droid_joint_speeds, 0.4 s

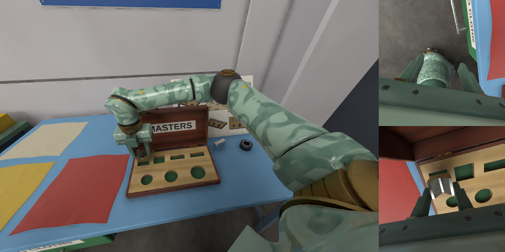R joints 112 25 -101 90 -113 99 -117, 551 -104 883, -1 0 -100, -49 -87 1, 44. L joints 80 68 -57 131 -137 129 -135, 406 290 908, 1 -1 -100, 51 -86 1, 70. Torso joints 214. Base. Head -38 38. Camera 191 -53 1260, 62 -48 -62, -62 -79 0

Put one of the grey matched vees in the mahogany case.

[-0.08, -0.03, -0.03, -0.05, -0.03, -0.08, 0.00, 0.70, 0.00, 0.00, 0.00, 0.00, 0.00, 0.00, 0.00, 0.37, 0.000, 0.000, 0.000, 0.000, 0.00, 0.00]
